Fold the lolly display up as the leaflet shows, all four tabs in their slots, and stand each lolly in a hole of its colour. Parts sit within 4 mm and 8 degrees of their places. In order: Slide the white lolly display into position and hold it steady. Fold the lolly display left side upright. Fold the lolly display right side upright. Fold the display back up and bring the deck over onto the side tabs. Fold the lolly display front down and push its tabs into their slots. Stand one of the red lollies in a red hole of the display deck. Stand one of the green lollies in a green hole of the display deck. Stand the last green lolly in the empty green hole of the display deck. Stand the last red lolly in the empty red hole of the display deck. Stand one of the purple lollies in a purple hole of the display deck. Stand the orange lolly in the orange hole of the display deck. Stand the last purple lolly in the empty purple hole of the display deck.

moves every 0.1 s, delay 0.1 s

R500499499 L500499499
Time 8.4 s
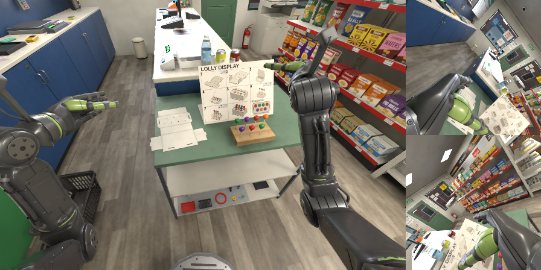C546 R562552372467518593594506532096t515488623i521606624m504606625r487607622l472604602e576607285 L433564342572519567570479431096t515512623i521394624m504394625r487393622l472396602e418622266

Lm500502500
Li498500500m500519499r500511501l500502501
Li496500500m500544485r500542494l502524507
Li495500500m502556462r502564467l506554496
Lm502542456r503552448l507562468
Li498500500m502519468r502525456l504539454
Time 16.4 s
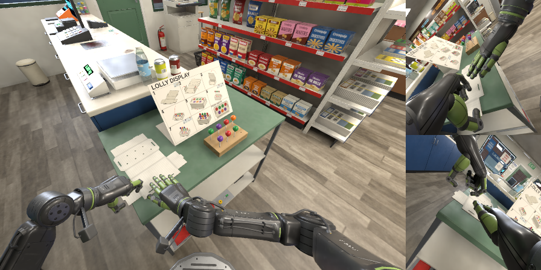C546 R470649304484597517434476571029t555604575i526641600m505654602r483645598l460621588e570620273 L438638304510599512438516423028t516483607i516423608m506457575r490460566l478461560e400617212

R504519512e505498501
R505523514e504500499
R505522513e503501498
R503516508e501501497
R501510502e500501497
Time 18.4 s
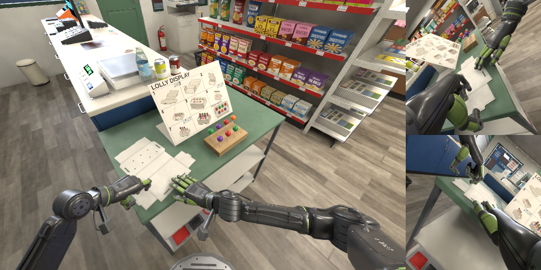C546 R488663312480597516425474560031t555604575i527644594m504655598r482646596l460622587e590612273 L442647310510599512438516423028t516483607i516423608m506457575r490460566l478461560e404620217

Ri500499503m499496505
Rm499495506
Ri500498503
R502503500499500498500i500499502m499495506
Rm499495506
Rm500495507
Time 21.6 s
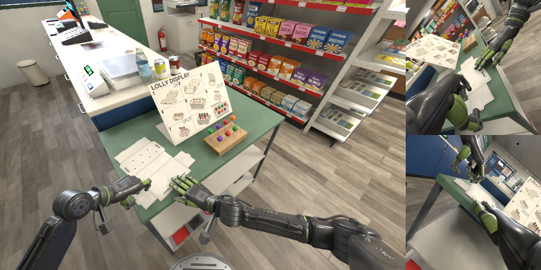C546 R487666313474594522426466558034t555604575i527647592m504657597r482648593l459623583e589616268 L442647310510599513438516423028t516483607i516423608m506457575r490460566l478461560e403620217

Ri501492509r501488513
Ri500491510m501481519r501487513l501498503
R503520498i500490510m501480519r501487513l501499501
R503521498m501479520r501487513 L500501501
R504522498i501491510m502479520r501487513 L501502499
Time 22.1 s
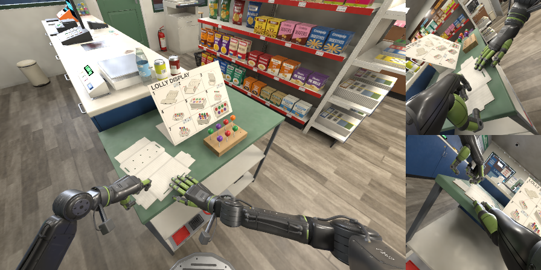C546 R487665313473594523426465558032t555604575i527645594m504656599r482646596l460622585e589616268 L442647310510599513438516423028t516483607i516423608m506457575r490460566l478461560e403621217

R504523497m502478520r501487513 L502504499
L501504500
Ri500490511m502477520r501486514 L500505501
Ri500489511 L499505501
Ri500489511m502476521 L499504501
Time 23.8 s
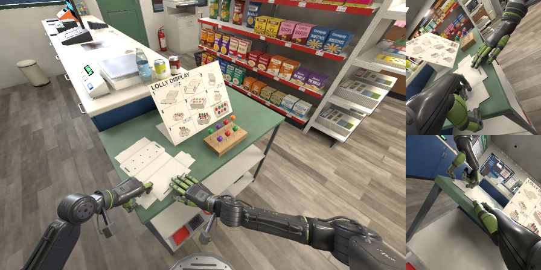C546 R486665314472593524427464557030t555604575i527643597m504654602r482645598l460623585e589616268 L443651310510599513438516423028t516483607i516423608m506457575r490460566l478461560e404621216

Rm502476520 L500501503
Rr502488511 L502501505
L503500505
L502500505
Rm503475520
L502501504
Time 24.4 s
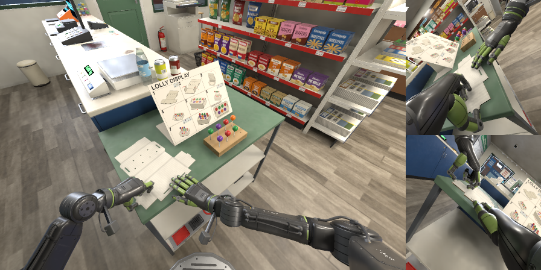C546 R486665314472593524427464557030t555604575i527643597m504654602r482644598l460623585e589616268 L443651311509599512438515423030t516484607i516423608m506457575r490460566l478461560e405621217

Lt500498499
Rr502489511
Ri501490510 Lt500497499
Rr502489510
hold
Ri500491510 Lt500496499
hold
L502499504
Ri500491509 L502498504
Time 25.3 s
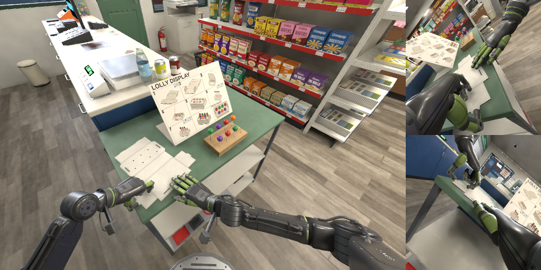C546 R487665314472593523427464558030t555604575i527644597m504654602r482644598l460623585e590616268 L443651311509599512438515423030t516484607i516423608m506457575r490460566l478461560e405621218

Ri500491510r502490510 L502495504t500496498
Ri500491509 L502492504
Ri500492508 L503490505t499495497
Rm503475520 L504488506
L505487507
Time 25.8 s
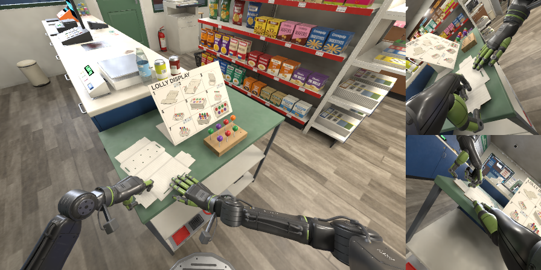C546 R487665314472593523427464558030t555604575i527644597m504654601r482645598l460623585e590616268 L444649311509599512438515423029t516484607i516423608m506457575r490460566l478461560e404621219

L506487509t499495497
L507488510
L507489511
L508494513
Ri501491508 L509499515
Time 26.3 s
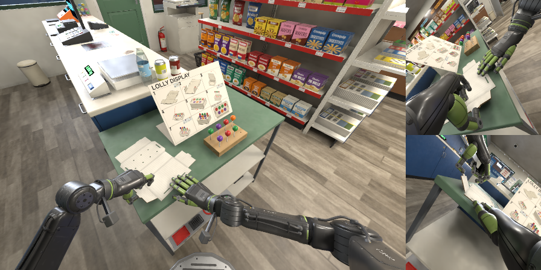C546 R487665314472593523427464558030t555604575i527644597m504654601r482645597l460623585e590616268 L445641313509599512438515423026t516481606i516423608m506457575r490460566l478461560e403622224

Rm503474521 L511504517t499499499
L514508521t499500500
Ri500490509 L515513523t499503501
Ri500491509 L515517522t500506503
Rr501490510 L513520519t500511504
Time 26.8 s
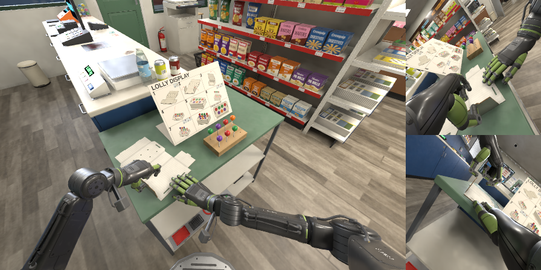C546 R486665315473593523427464558030t555604575i527643596m505654601r483645597l460623585e589616269 L451638322509599513438516423018t516473603i516423608m506457575r490460566l478461560e405624236

L513512518t500506502
Rm502473521 L511512515t500504501
Rr500490510 L509514513
L506513510e510504504
Ri499491510 L504510507e508503501
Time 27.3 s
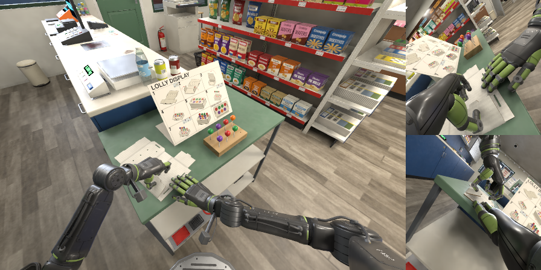C546 R486665314472593523427464558030t555604575i527643596m505654601r483645597l460623585e589616268 L458647329510599512438516423031t515485607i516423608m506457575r490460566l478461560e412627240

Rm502473522 L501506504
Ri499490511 L499504503t501499500
Ri499490510 L498504504t501499499
Rm502472522 L497504504t500499499
L497504504t499499499
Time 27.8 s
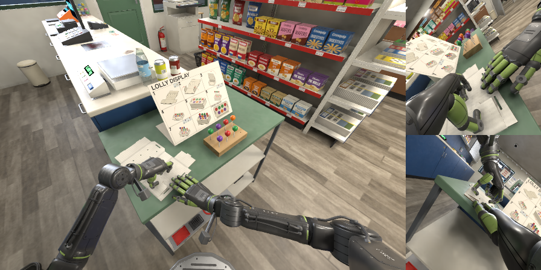C546 R486665314473593523427464558030t555604575i526644597m504654601r482645597l460623585e589616268 L459649331510599513438516423030t517485607i516423608m506457575r490460566l478461560e414628242

Rm503472522 L497503504t499499499
Ri500490510 L496503504
L496503504t498500500
hold
L496503503
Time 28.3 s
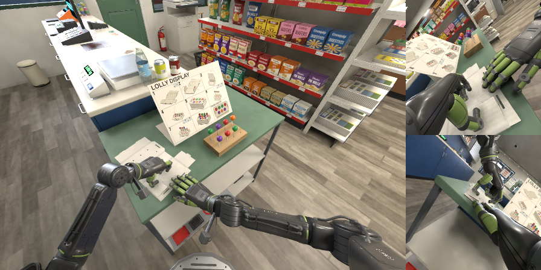C546 R486665314472593523427464557030t555604575i527644597m504654601r482645598l460623585e589616268 L458649332510599513438516423028t517482606i516423608m506457575r490460566l478461560e413628242

L496503504
L496503504t498501500
L496503503
Rm503473522 L496503503
L496503504
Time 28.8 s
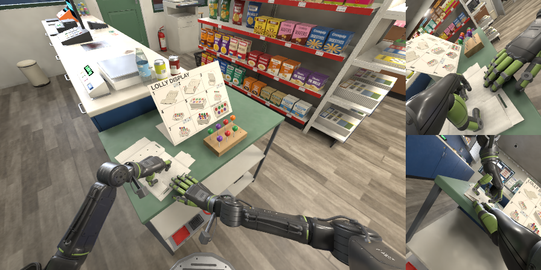C546 R486665314472593523427464557030t555604575i527644597m504654601r482645598l460623585e589616268 L457649333510599513438516423028t516482606i516423608m506457575r490460566l478461560e413627243

L495503504
Ri500489510
L496503503t499502500
L495499501497500502500
L494494498495500504500
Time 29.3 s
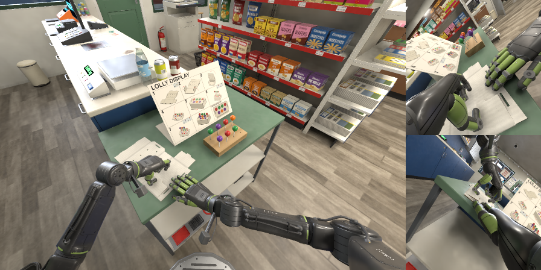C546 R486665314472593523427464557030t555604575i527643597m504654601r482645598l460623585e589616268 L456649334510599513438516423028t516482606i516423608m506457575r490460566l478461560e412627243

L493488493494500505500
Ri500489511 L491486488493501505500t500501500
Rm503472522 L488489484492501505500
Rr501491510 L485493480492500506500
L483495479494500505500t501499500
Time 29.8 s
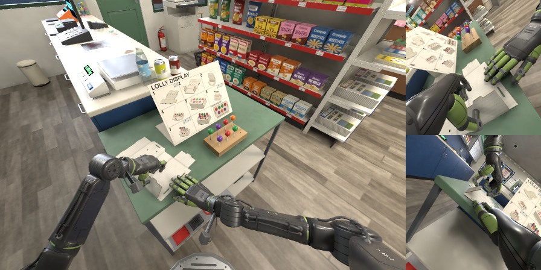C546 R486665313472593523427464558030t555604575i527643597m504654601r482645598l460623585e589616267 L451644327501600501437501422029t515484607i516423608m506457575r490460566l478461560e408624246

L482496481496500503500e489496486
L485498486
Rr501491509 L490500491
L494501496
Rr501492508
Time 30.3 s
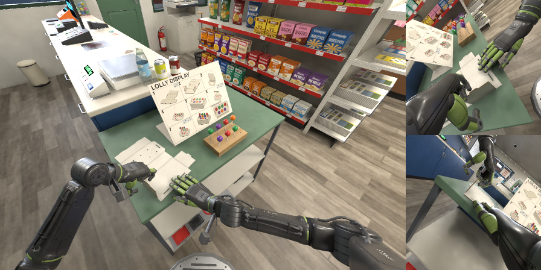C546 R486665314472593523427464558030t555604575i527643597m504654601r482645598l460623585e589616267 L443642317496600495437494422028t516483607i516423608m506457575r490460566l478461560e402622240

hold
hold
Ri499489511r501492508
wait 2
Rm503471522r501491508
hold
L499501502
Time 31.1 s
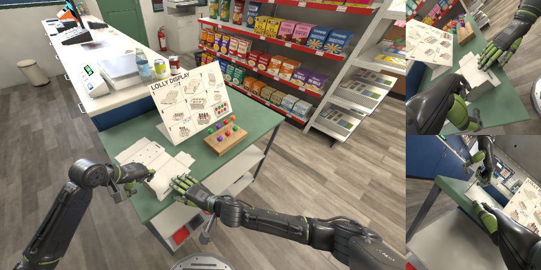C546 R486665313472593523427464558030t555604575i527643597m504654602r482645598l460623585e589616267 L443642317496600495437493422028t516483607i516423608m506457575r490460566l478461560e402622240

Rr501491508 L499502503
Rm503472522r501490509
hold
Ri500490510
hold
L499500501
L498500499
L497501498
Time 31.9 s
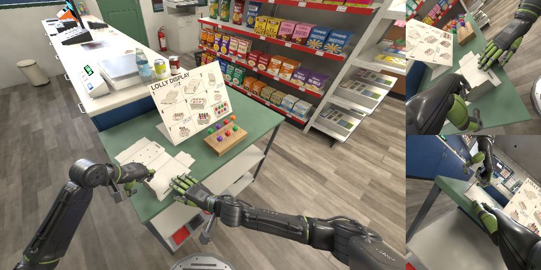C546 R486665314472593523427464557030t555604575i527643597m504653602r482644598l460623585e589616268 L443642317496600495437493422028t516483607i516423608m506457575r490460566l478461560e402622240

Rm503473522 L497501499
L498500500
Rr502491510 L498500500
Ri499490510
hold
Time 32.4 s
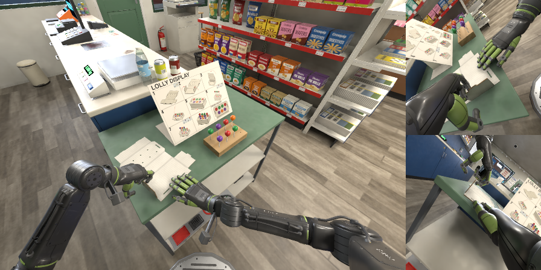C546 R486665314472593523427464557030t555604575i527643597m504654602r482644597l460623585e589616268 L442642316496600495437493422028t516483607i516423608m506457575r490460566l478461560e401621238

Rm503472522r501492509
Ri499490510
hold
Rr501493508
Rr501492508
Rm503472521
Ri500490509m503473521
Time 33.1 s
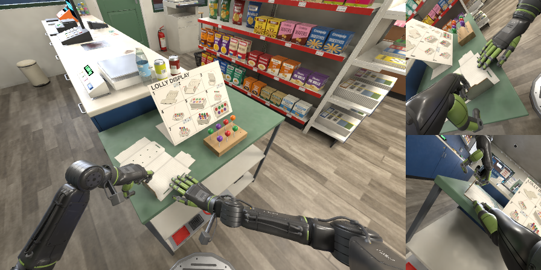C546 R486665313472593523427464558030t555604575i527644597m504654602r482645598l460623585e589616267 L441642316496600495437493422028t516483607i516423608m506457575r490460566l478461560e401621238

Rr501493507
hold
Ri499490510r501492508
Ri499489511m503472522
L499501501
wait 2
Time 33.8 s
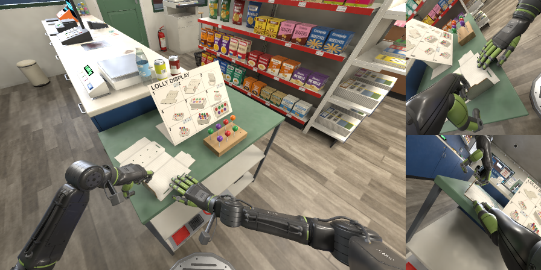C546 R486665313472593523427464558030t555604575i527643597m504654601r482645597l460623585e589616267 L441642316496600495437493422028t516483607i516423608m506457575r490460566l478461560e401621238

hold
hold
Ri500490510 L499500501
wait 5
Ri499489511 L508483511499500501500
L518467522498500501500
L527473532497500502500
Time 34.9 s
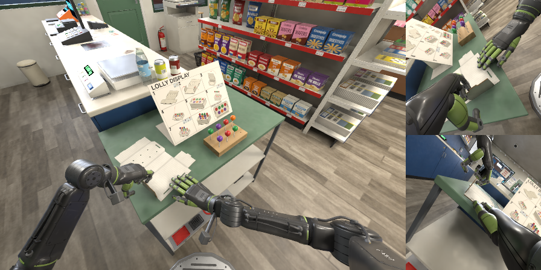C546 R487665314472593523427464558030t555604575i527643597m504654601r482645597l460623585e590616268 L443640317495600495437493423028t516483607i516423608m506457575r490460566l478461560e401621241

Rm503473522 L533488538497500502500
L535499540498500501500
L535505539498500501500
L535511539499500501500
L535515539499500501500
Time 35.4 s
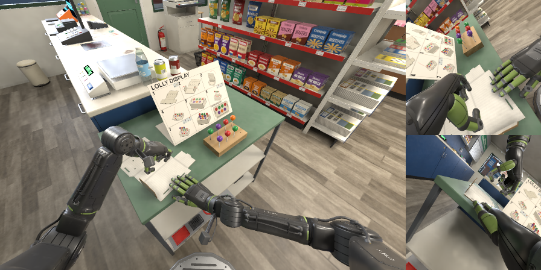C546 R486665313472593523427464557030t555604575i527644597m504654601r483645597l460623585e589616267 L460633335492599490438487423028t516483607i516423608m506457575r490460566l478461560e413620268

Rr500491508 L534517538
L533519537500500500500
L527528532500500500500
Rr501490509 L519535524e515495511
Rm502472522 L509526513501500500500e504497505
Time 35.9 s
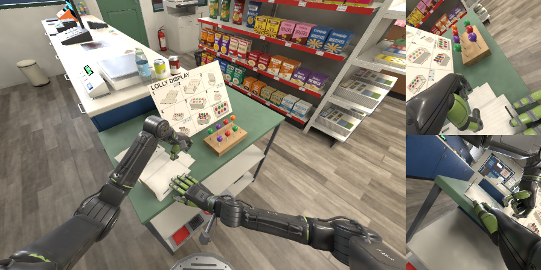C546 R486665313472593523427464557030t555604575i527644597m504654601r482645597l460623585e589616267 L479645356490599487438484424028t516483607i516423608m506457575r490460566l478461560e431615284

L501510504e499500501
hold
Rr500491509
Rm503472522
hold
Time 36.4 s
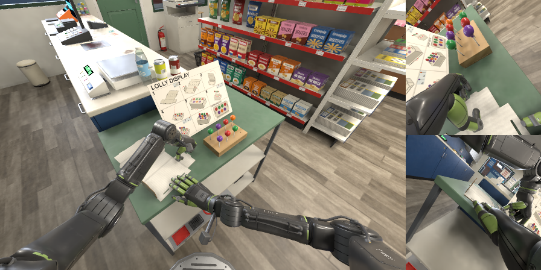C546 R486665313472593523426464557030t555604575i527643597m504654601r482644597l460623585e589616267 L481649358490599488438484423028t516483607i516423608m506457575r490460566l478461560e431615284

Rr501491509
L499500501
Rr501491510
hold
Ri500489511
Rr501492508
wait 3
Ri499489511 L499501500
L498503500
Rr500492508 L498504500
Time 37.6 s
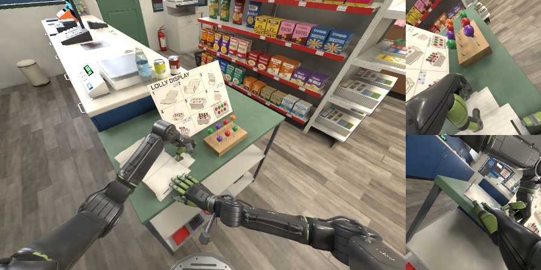C546 R486665313472593523427464557030t555604575i527644597m505654601r483645597l460623585e589616267 L481649358490599488438485423028t516483607i516423608m506457575r490460566l478461560e431615284

L499504500
L499504501
L499504501
L499500501
hold
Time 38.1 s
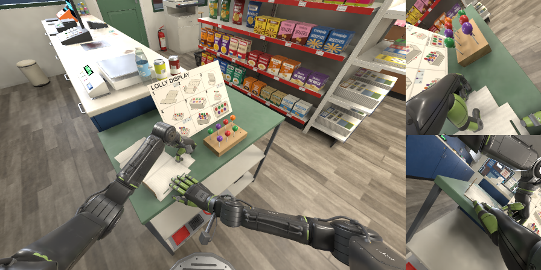C546 R486665313472593523427464557030t555604575i527644597m504654601r482645597l460623585e589616267 L480651358490599489438485423028t516483607i516424607m506457575r490460566l478461560e431616284

hold
Rm502472522
Ri499489510
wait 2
Rr500493508 L498500499
L497500497
Ri499489511 L496501497
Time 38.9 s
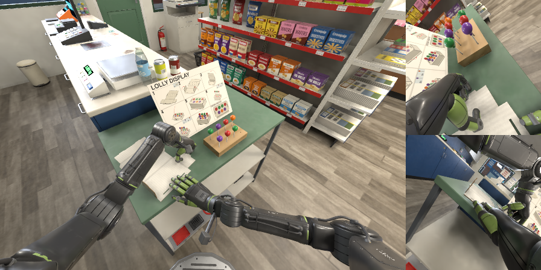C546 R486665313472593523427464557030t555604575i527643597m504654601r482645597l460623585e589616267 L480651357490599488438485423028t516483607i516423607m506457575r490460566l478461560e430616283

L496501497
Rr501492508
hold
L498501500
Rr500493507 Li500502500
hold
Li500503500
hold
L497501499
Ri500489511 L496501498i500504500
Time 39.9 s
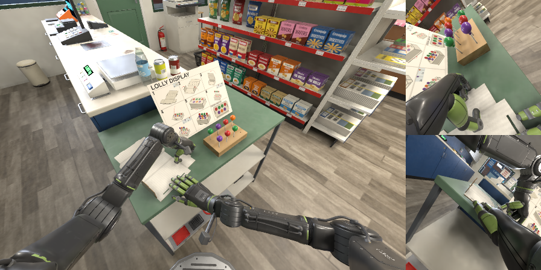C546 R486665313472593523427464557030t555604575i527643597m504654601r482645597l460623585e589616267 L479651356490599488438485423029t516483607i516422608m506457575r490460566l478461560e429616282

L496500497
L496499498i501505499
L496497499i501507498
L497494499i501508498
L496492498i501509498
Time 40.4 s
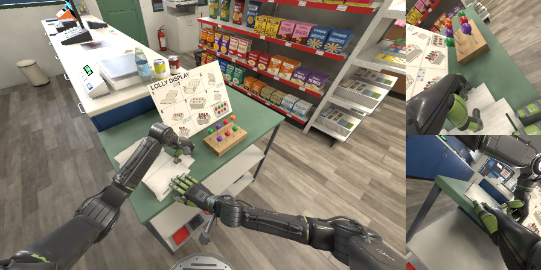C546 R486665313472593523426464557030t555604575i527644597m504654601r482645597l460623585e589616267 L478650355490599489437485423030t516483607i516419609m506457575r490460566l478461560e428616282

L495490497i501509498
Rr500492508 L495489496i501510497
L494489495
L493490494i501510497
Ri499489511 L492491492i501510498
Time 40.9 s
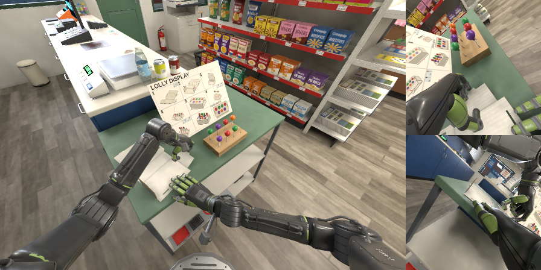C546 R486665313472593523426464557030t555604575i527644597m504654601r482645597l460623585e589616267 L478644354490599489438485423029t516483607i516421607m506457575r490460566l478461560e427616282

L491495491
L490500489
Rm503471522 L488504486i500505501
L485507482
L483511479i499501504
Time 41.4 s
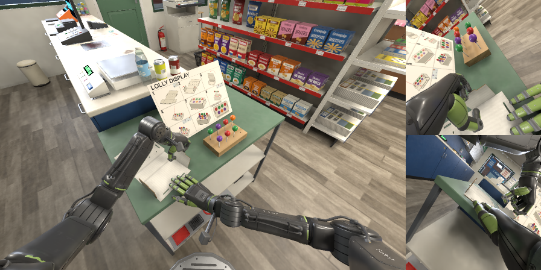C546 R486665313472593523426464557030t555604575i527644597m504654601r482645597l460623585e589616267 L474639351491599490438487423026t516483607i517428603m506457575r490460566l478461560e423616280

L482514478i499498506
Rm503472522r501493507 L484518479i498493507
L486513484i498493504
L487513486i499494502
L489514489499500500500i499495502
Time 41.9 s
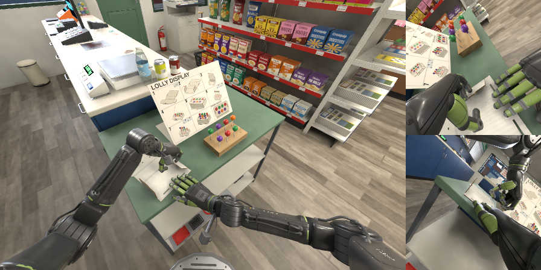C546 R486665313472593523427464557030t555604575i527643597m504654602r482645598l460623585e589616267 L465644339490599489438485423027t516483607i516425609m506457575r490460566l478461560e414620269

L492513492i499497500
L495511496
Ri500489510 L497508499i500500499
L497506500i500502500
L496504501i500502500
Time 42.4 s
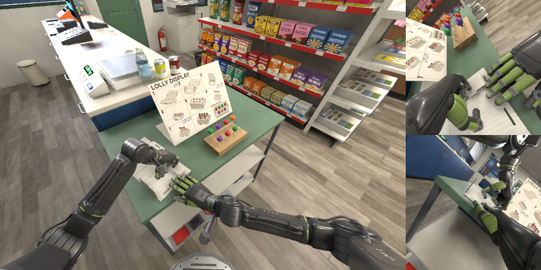C546 R486665313472593523427464557030t555604575i527643597m504654602r483645598l460623585e589616268 L463649337491599489438486423030t516483607i516421608m506457575r490460566l478461560e412621265

L495504502
Rr499494507 Li500503500
Ri499489510 L496503503
L495503503
Ri499488511m503472522 L495503503i500501501
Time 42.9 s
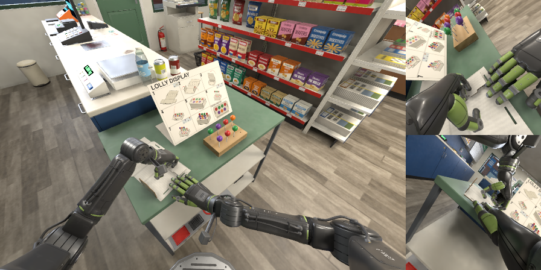C546 R486665313472593523427464557030t555604575i527643597m504654601r483645598l460623585e589616268 L462649337491599489437485423028t516483607i516423607m506457575r490460566l478461560e412621266

Ri500489511r499494506 L496503503
Rr499495506 L496502503
L495502503i499499502
L495502503
Rr499494506 L496503504
